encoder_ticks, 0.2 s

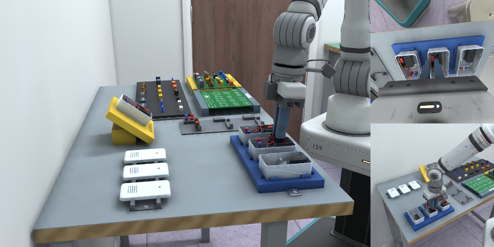R joints -3 7 127 -5 42 -137, 455 9 888, 7 -6 -100, 60 80 0, 10. Torso joints 377. Camera 1133 454 1200, -62 -70 -34, -74 67 -3
2012,2130,3490,1991,2530,493,10,377

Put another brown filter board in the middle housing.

2026,2146,3472,2033,2560,449,7,377
